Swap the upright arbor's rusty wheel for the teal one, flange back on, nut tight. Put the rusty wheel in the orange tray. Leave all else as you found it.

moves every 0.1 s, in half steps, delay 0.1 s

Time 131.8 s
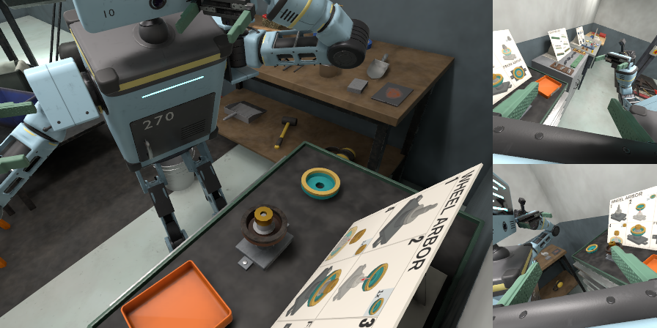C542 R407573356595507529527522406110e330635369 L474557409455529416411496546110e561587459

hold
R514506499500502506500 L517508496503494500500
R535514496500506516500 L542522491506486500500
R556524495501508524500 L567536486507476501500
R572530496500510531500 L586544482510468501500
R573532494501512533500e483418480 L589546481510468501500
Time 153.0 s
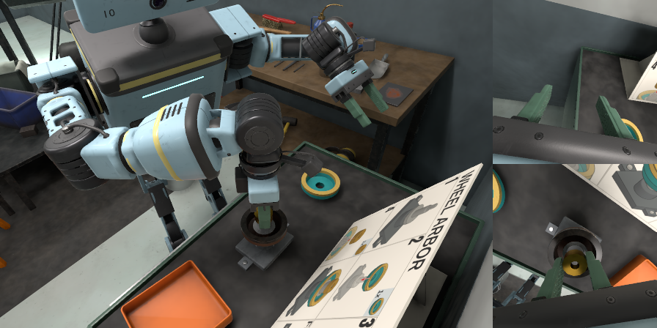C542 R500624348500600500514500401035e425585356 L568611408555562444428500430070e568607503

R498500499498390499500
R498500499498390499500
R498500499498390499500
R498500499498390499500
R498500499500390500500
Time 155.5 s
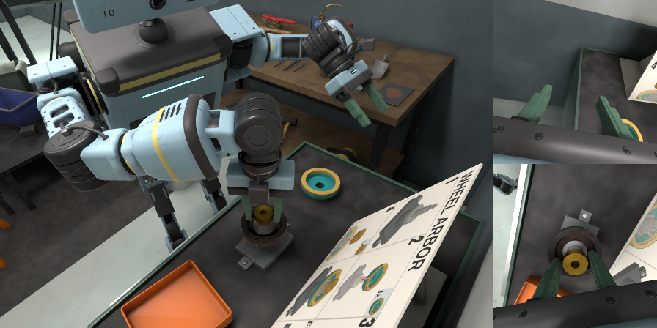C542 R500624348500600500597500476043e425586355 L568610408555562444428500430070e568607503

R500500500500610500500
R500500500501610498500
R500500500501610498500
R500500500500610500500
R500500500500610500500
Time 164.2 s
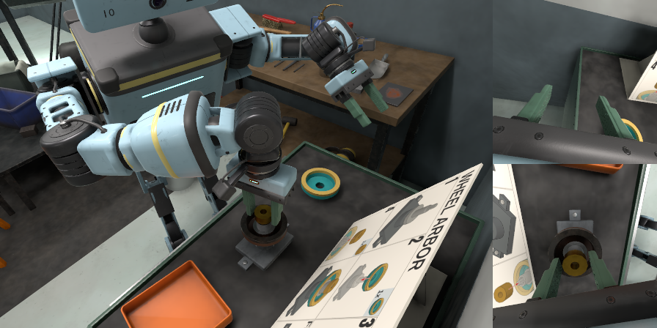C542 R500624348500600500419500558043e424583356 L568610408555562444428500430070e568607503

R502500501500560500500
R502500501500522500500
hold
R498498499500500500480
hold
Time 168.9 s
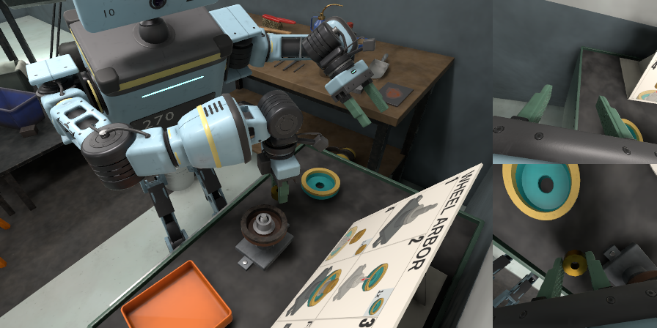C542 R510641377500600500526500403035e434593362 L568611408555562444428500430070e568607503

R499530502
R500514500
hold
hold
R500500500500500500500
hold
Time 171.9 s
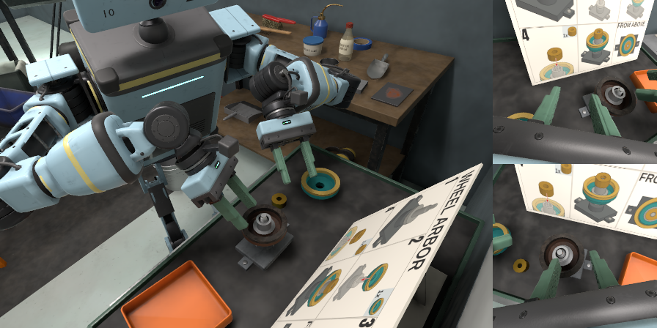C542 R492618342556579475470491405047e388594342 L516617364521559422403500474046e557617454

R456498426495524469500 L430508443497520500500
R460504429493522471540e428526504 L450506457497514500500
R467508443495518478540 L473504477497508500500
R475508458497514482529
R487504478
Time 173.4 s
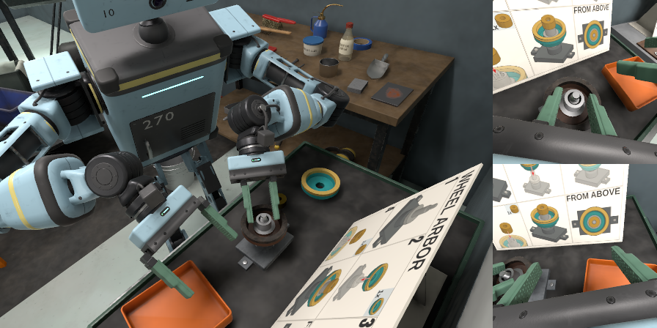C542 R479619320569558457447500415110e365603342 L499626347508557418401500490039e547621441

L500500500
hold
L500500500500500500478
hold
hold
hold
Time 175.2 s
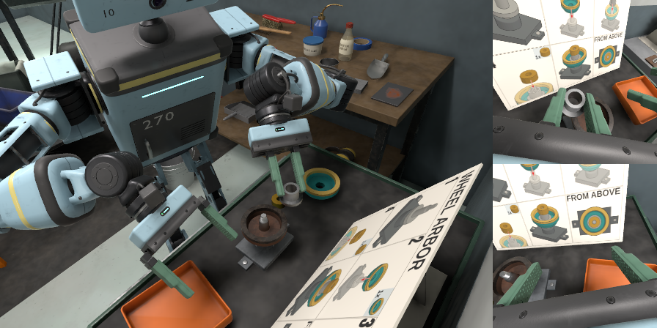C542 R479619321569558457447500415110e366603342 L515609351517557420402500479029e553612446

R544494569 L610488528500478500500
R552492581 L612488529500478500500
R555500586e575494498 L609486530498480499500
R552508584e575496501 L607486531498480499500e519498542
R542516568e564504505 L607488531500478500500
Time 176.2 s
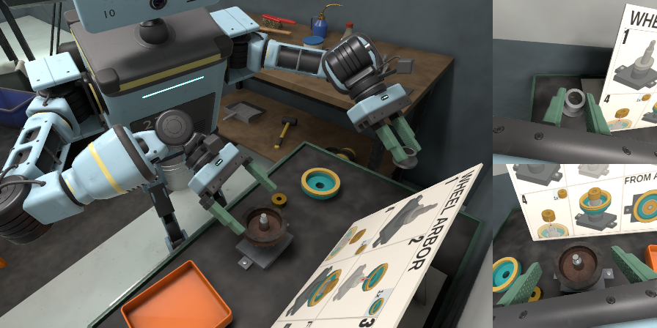C542 R498621350569558456447500415110e391604342 L571603365545557432416500445029e565608468

L500500500500500500500
hold
hold
R507516495
R512532492500500500492
R512538492 L500500500
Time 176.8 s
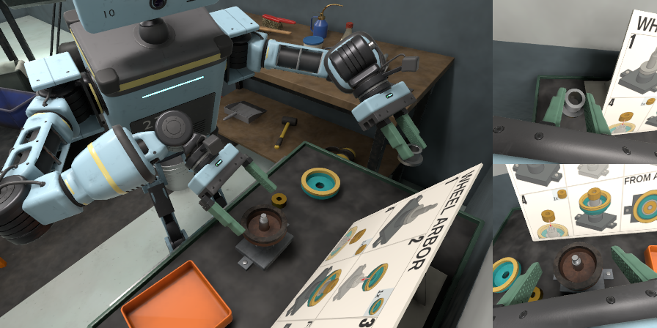C542 R498622349569558456447500415110e391605342 L572602365546557432417500444029e565608468

R511534493
R511528493
R510524495
hold
R500504500
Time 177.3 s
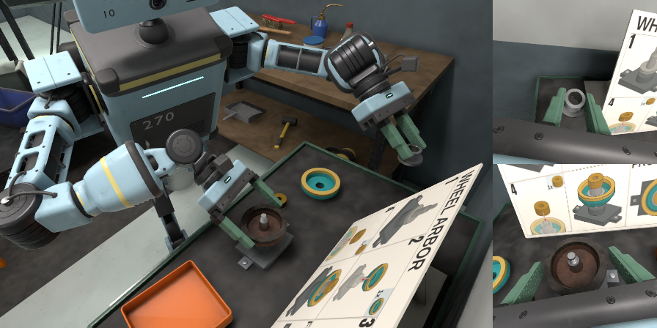C542 R501630348569558457447500415102e393610343 L572602365546557432417500444029e565608468

hold
hold
R500500500500502500477
hold
R500500500500500500500
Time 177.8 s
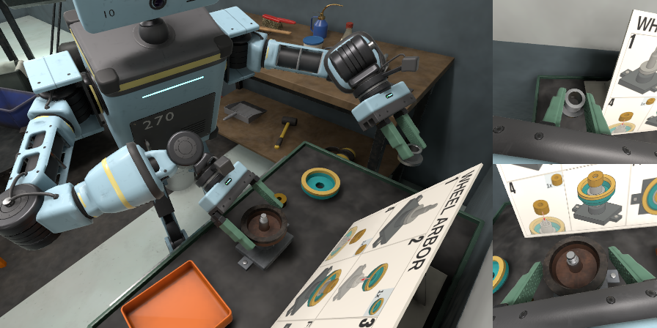C542 R501631348569558456446500416100e393610343 L572602365546557432417500444029e565608468

hold
hold
hold
R500476500
R500452500e503466497
R500434500
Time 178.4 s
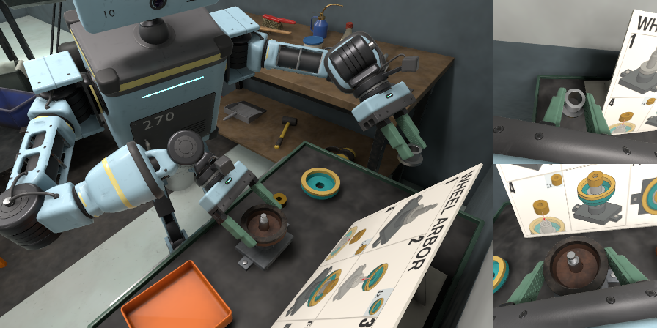C542 R501630348569558456446500416091e393610343 L572602365546557432417500444029e565608468

R498432499
R488436490500502500500
R474442478498506499500
R450466454498514499500
R428490436501518498500e433494493
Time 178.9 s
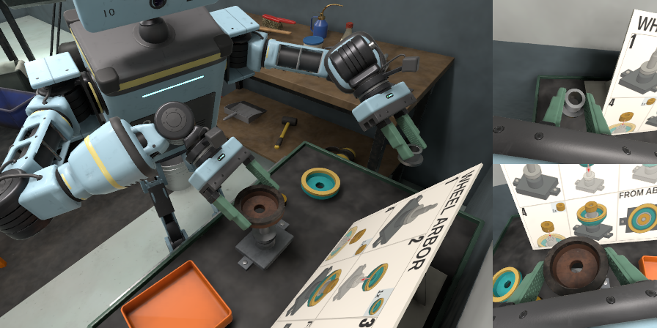C542 R499613345568558455444500417091e392600342 L572602365546557432417500444029e565608468

R419520426501522498500e423508495
R421538430498522499500e426520500
R424550432499522502500e431526504
R425550434500520500500e433524508
R424554432500520500500e433524511
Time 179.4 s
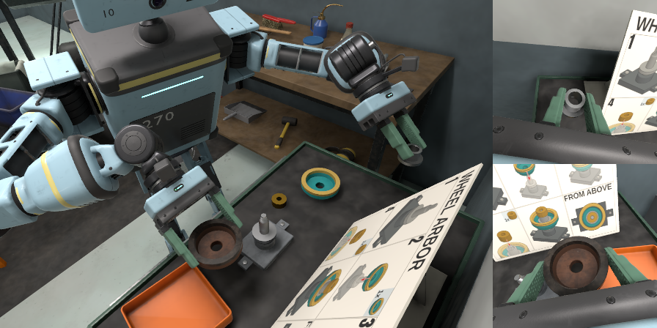C542 R478619326558558442429500429091e373603342 L572602365546557432417500444029e565608468

R425550434500522500500e437522512
R438540447500518500500e453516512
R454530461500512500500e465510510
R476514479498506499500
hold
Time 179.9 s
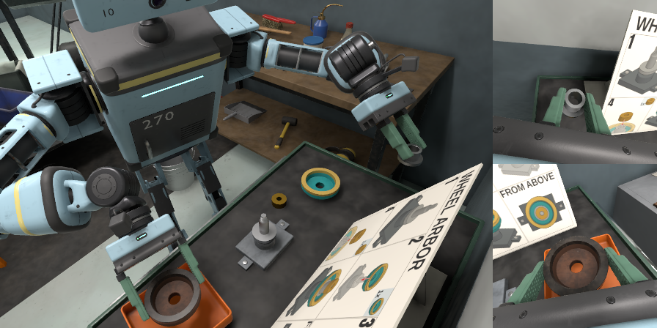C542 R461631311548558434419500442091e358608345 L572602365546557432417500444029e565608468

R500498500499502502500
hold
R500498500500500500500
hold
R499500502
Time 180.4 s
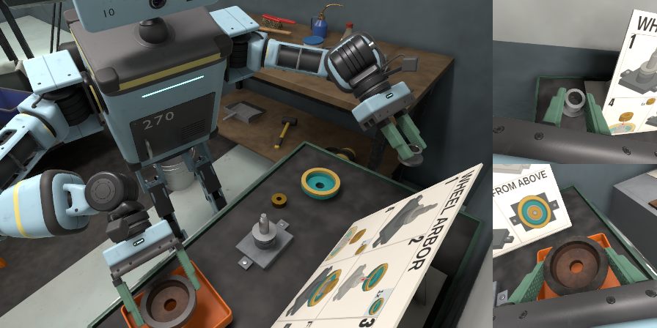C542 R460632310546558433418500443091e357608345 L572602365546557432417500444029e565608468

R499516502
R499532502
R500538500
R500532500
R500526503
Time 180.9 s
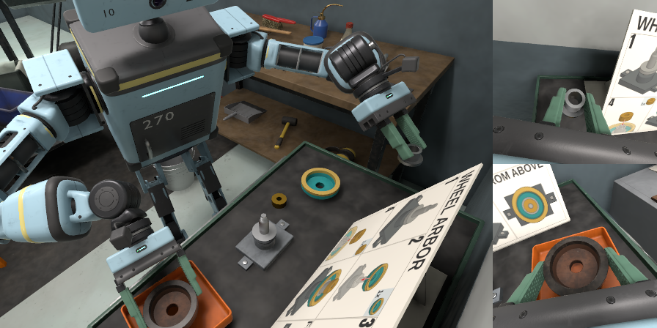C542 R460638310547558433418500443091e357611345 L572602365546557432417500444029e565608468

R500520503
R499512502
hold
hold
R500498500
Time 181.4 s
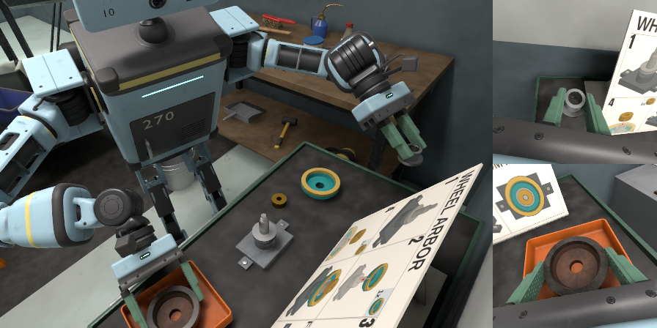C542 R460642310547558433418500443091e357613346 L572602365546557432417500444029e565608468

hold
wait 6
R500500500500500500510
hold
hold
hold
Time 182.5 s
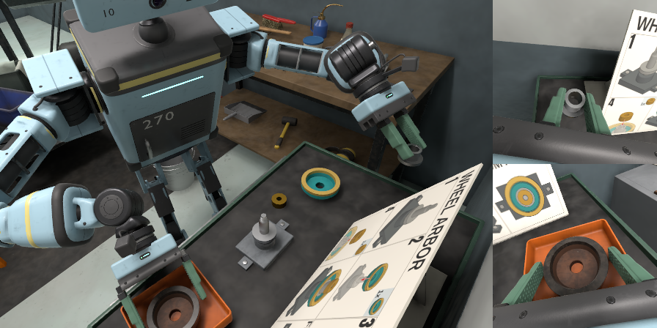C542 R460642310547558433418500443101e357613346 L572602365546557432417500444029e565608468

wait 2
R499472502
R503444505
R523432525500494500500
R546432547500486500500
R562436563498482499500e549472486
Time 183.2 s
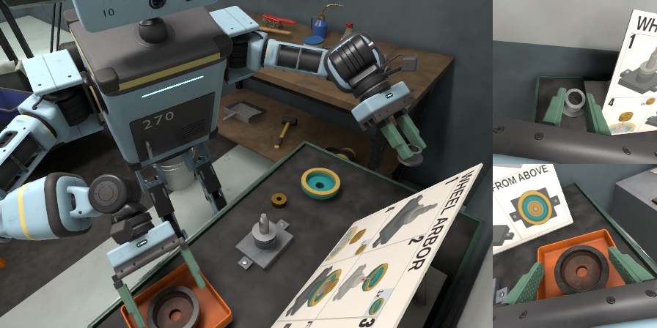C542 R462633312548558434419500441101e359610345 L572602365546557432417500444029e565608468

R568446571498480499500e556472487
R570454572500480500500
R571460574500480500500
R574468576500478500500
R577476579500478497500e574486500
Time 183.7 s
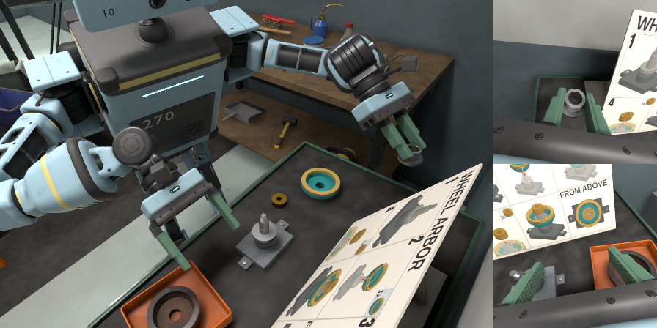C542 R480618331559557443431500428101e375604342 L572602365546557432417500444029e565608468

R576486580500480497500e576488504
R576494583500480500500e576494507
R576502583500480500500e579500512
R576510580498480499500e574506515
R574518579498478499500e573510520
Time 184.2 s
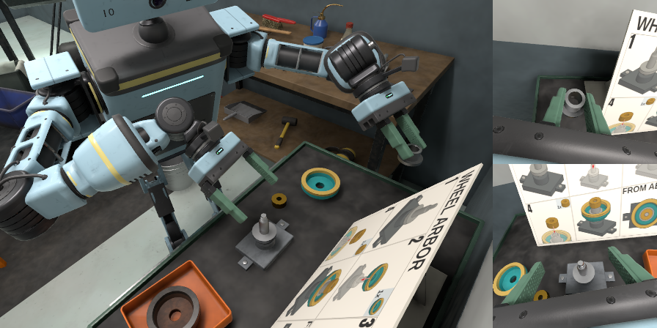C542 R501615353570557456446500416101e396602343 L572602365546557432417500444029e565608468

R574526579501478498505e570514523
R571536577501480498500e565522526
R569540577498480499505e562524529
R567548575498478499500e558528531
R562552569498480499500e552530531
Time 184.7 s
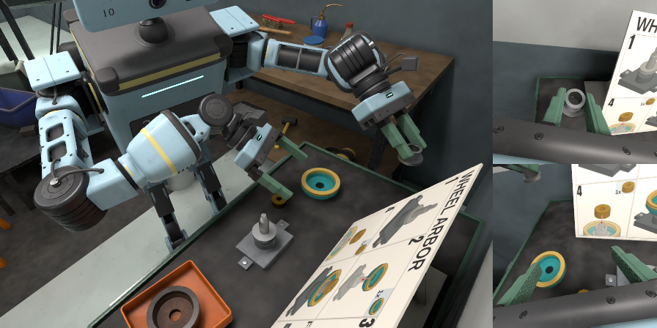C542 R521623375577556470464500407110e415606350 L572602365546557432417500444029e565608468

R551542557500484497500e542524528
R537532542501488498500
R519518521500492500500
R505506507
hold
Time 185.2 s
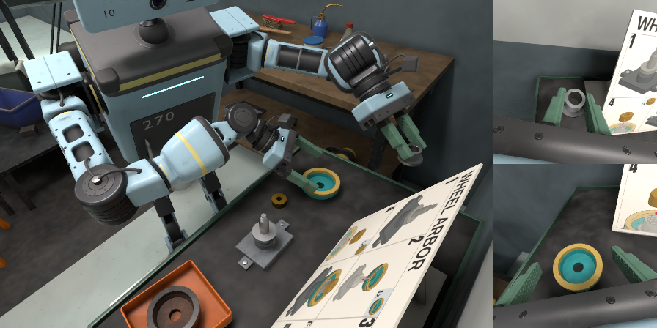C542 R533633388581555480477500403110e425612356 L572602365546557432417500444029e565608468

hold
R507516498
R511530496500500500492
R513534498
R513530498
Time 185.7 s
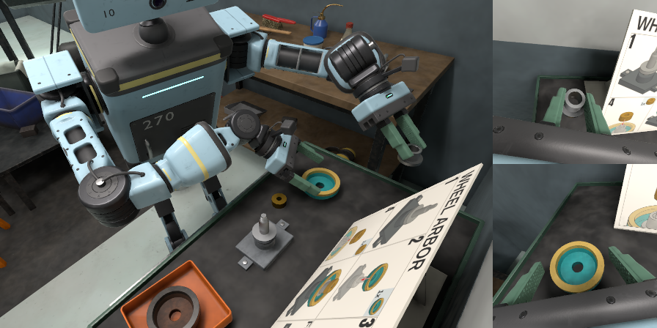C542 R535637388581555481477500403102e425614357 L572602365546557432417500444029e565608468

R510528498
R510524498
R506514500
hold
hold
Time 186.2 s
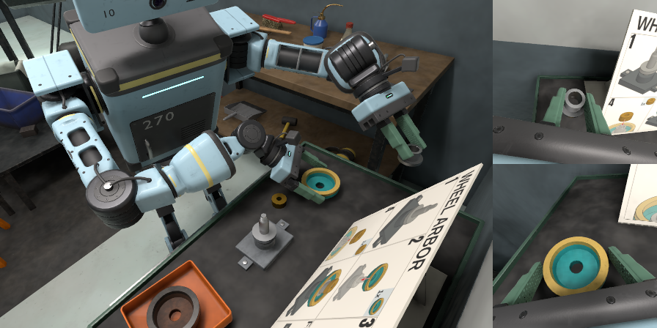C542 R537643387581555481477500403102e426618358 L572602365546557432417500444029e565608468

hold
R500500497500500500477
hold
R500500500
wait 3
R498474499
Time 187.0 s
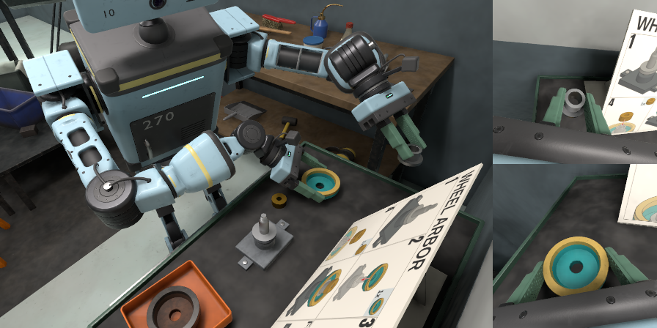C542 R537643387581555481477500403092e426618358 L572602365546557432417500444029e565608468

R492446494500502500500e498464490
R474430472501508498500e481456479
R455432451501512498500
R444440436500516500500
R439448433500518500500
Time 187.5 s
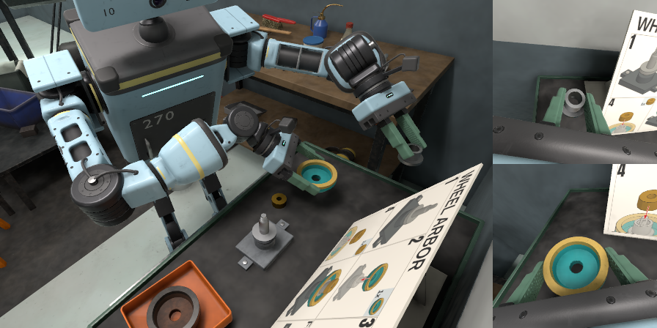C542 R532631381580555477472500404092e422610354 L572602365546557432417500444029e565608469

R438450431498518499500e443472468
R435450431498516499500e439472469
R435452431500516500500e441474474
R435458429500518500500e439478477
R435472429500518500500e436486480
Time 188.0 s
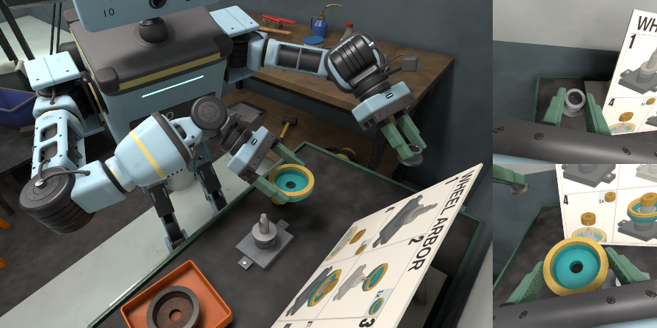C542 R515618363575555464457500410092e407603346 L572602365546557432417500444029e565608468

R439488433500516500500e438496484
R455508451500512500500e454508490
R475520474e468512494
R491518489
hold
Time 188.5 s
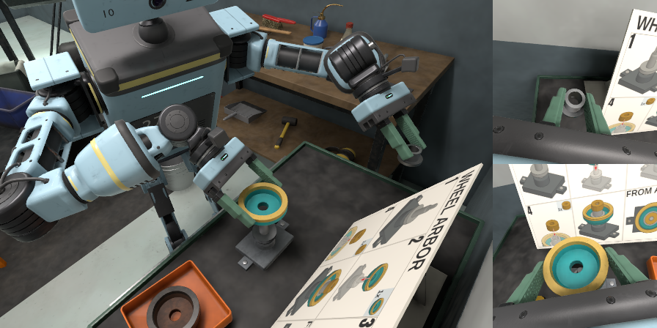C542 R501617348570556456447500415092e394603342 L572602365546557432417500444029e565608468

hold
hold
R503514500
R504530498
R501532498
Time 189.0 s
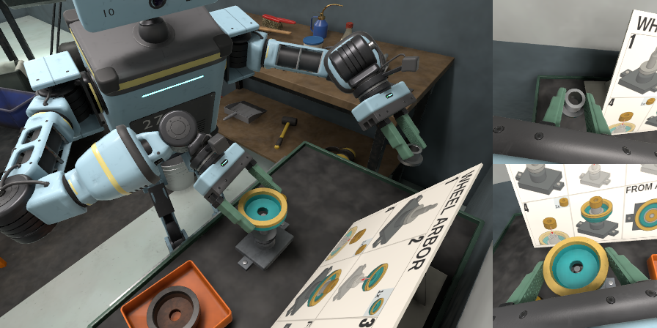C542 R501620348570556456447500415092e393604343 L572602365546557432417500444029e565608468

R500524500
R499520502
R499522502
R500520500498500499500
R500520500
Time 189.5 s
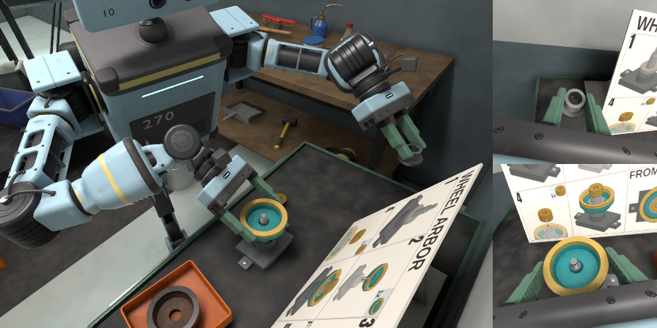C542 R502627347570555456447500415092e392609343 L572602365546557432417500444029e565608468

R500520500
R500518500
R500510500
hold
hold
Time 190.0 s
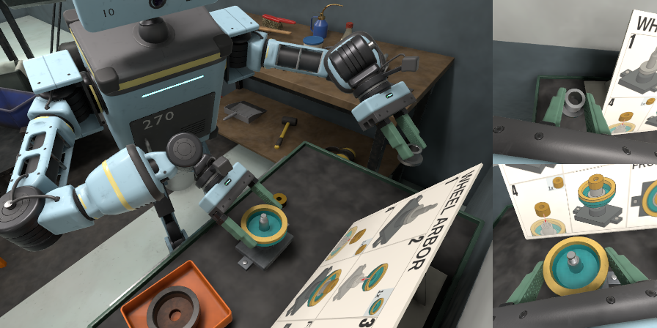C542 R502631347571555455447500415092e392612343 L572602365546557432417500444029e565608468

R500504500500500500510
R500504500500500500509
hold
hold
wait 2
R490474505e495478496 L474502494500504500500
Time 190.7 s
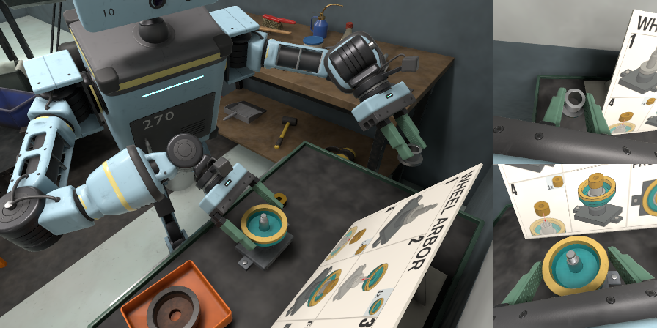C542 R502631347571555455447500415101e392612343 L572602365546557432417500444029e565608468

R481446507 L446506486500510500500
R471430488 L420510479500516500500
R461432462502502501500 L407512476500518500500
R451454437503500503500 L401512474500520500500
R444484421e424486496 L400514473500520500500
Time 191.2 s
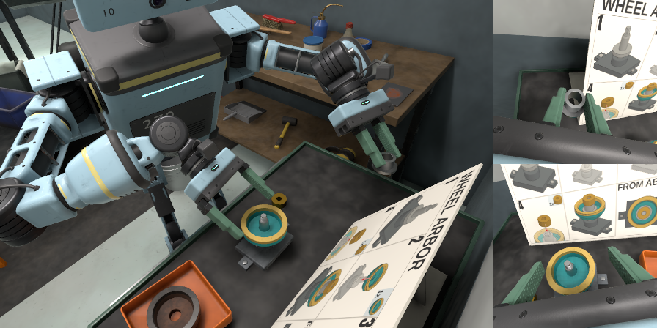C542 R496618345570555455446500416101e387604342 L556604362539557427412500453029e563609464

R440502413502500501500e421494501 L400514473500520500500
R444504415500500503480 L401510474500520500500
R455508433 L400510475500520500500
R468516452 L400514475500520500500
R482512474 L400512475500520500500
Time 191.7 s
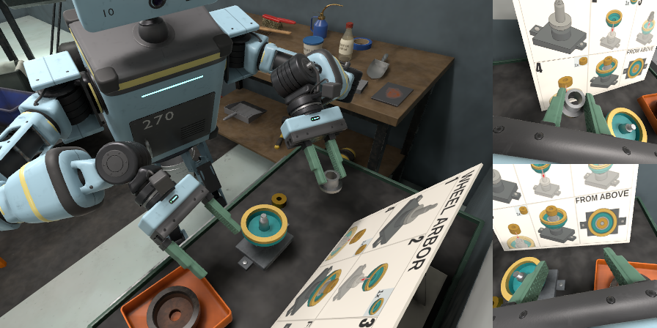C542 R481617323569557456447500415081e368603342 L529608355524557422405500470029e557612453

L402512477500518500500
L406512478500518500500
L415514480500518500500
L441520486500512500500
L468526491500506500500
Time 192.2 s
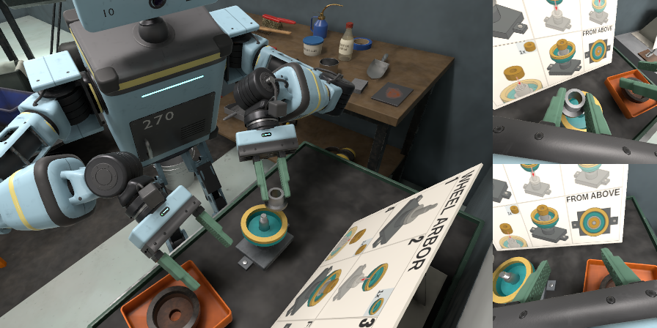C542 R479619320569557456447500415081e366604343 L503612349511557419401500487029e549613441

L488520498
hold
R500500500 L500500500
hold
hold
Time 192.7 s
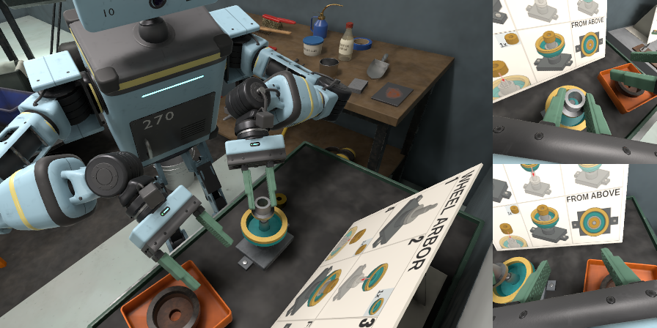C542 R479619320569557456447500415081e366604343 L499616348508557419400500490029e547615439

L501506496
L502512491
L502520494
L501524498
L500524500
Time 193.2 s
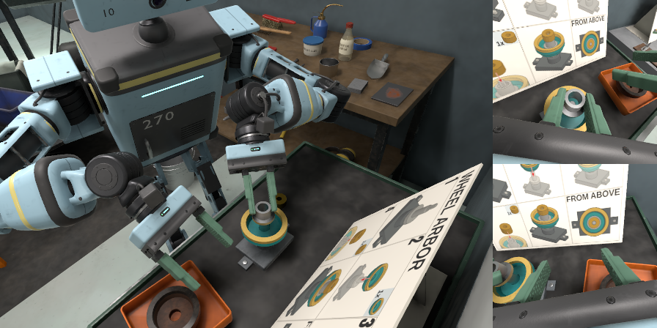C542 R479619320569557456447500415081e366604343 L499618346508557419400500490029e547617439

L500520500
L499518502
L499518502
L500520500
L500518500
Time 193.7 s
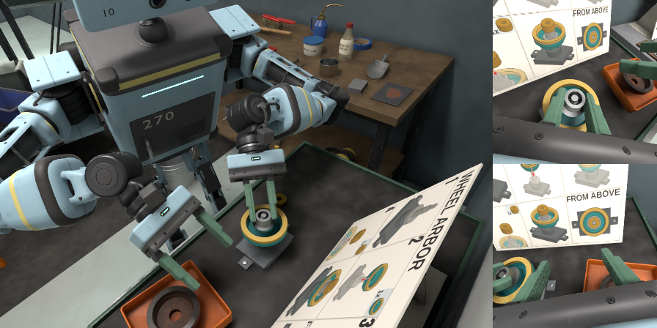C542 R479619320569557456447500415081e366604343 L499624346508557419401500490029e547620441

L500510500
hold
hold
L500500500500500500510
L500500500500500500509
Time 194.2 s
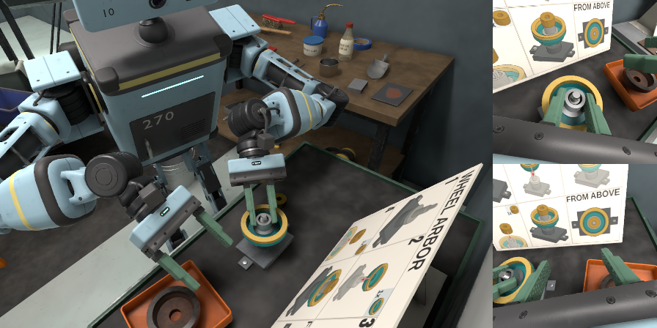C542 R479619320569557456447500415081e366604343 L499626346508557418400500490029e547621441

hold
hold
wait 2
R510492516502496507500 L499472507
R520484535503490515500 L503444515
R530480552505482522500 L527440536502492501500
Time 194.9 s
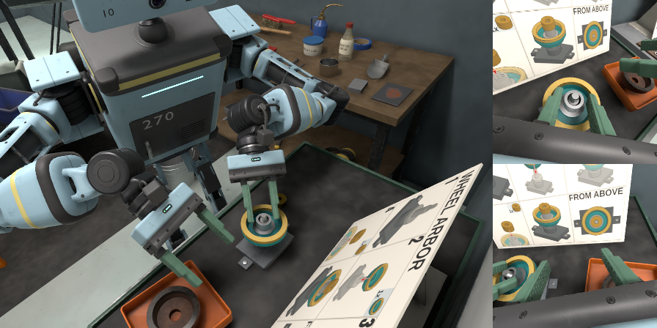C542 R480618323568560458449499414081e367603342 L499622347508557418400500490038e547620441

R536486562505480528500 L555456555502484501500e531484532
R539492568504478529500e568460497 L576474568502480501500
R543500570504478527500e570462502 L585490573502476501507
R541502569504478527500 L587494574502474501500
R540504571505478528500 L587498574503476500514
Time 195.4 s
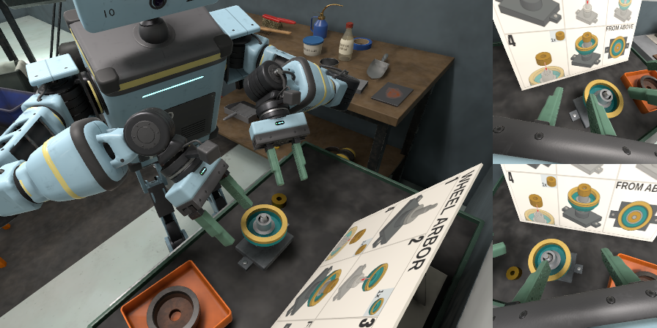C542 R491615340558577473468491406081e383594341 L516614364521558421404499473044e556616451

R540502571505480528500 L590496574503476500500
R540506571505480528500 L588498575504476501507
R537508568505478528500 L587496577503476500500
R533514563505478528500 L585494575502474501507
R530522557504478527500 L587496574502474501500
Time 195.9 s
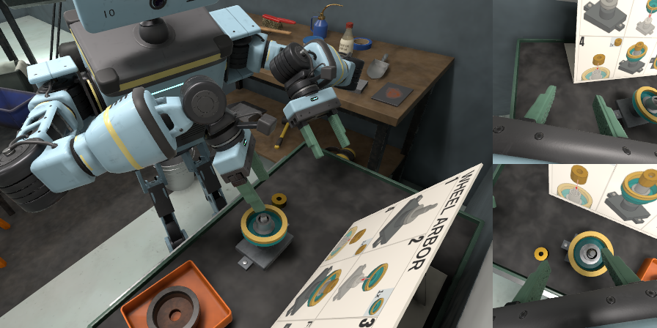C542 R501617359539591487490490401081e405587346 L540613384538560429412500452065e565614473

R527528555504478527490 L587496574503476500504
R524538549504478529500 L585494575503476500500
R522544545504478529484 L584494574502476501500
R517554538504480527500 L570496562502480501500
R514558533505480525500 L550498546503484500500
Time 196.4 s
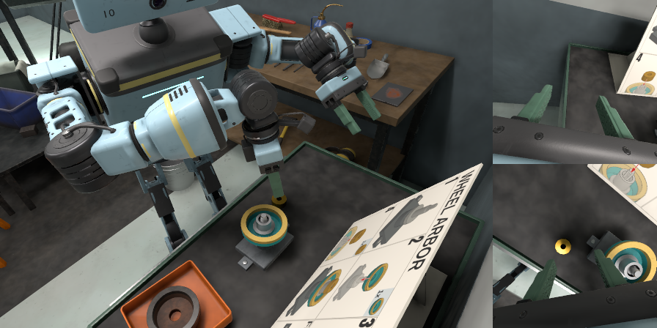C542 R508627372515599497514495401060e424587355 L564611404552561441425499434070e568609497

R509552523505484522500 L527500523
R505540515503488515500
R502522507501494508500
hold
hold
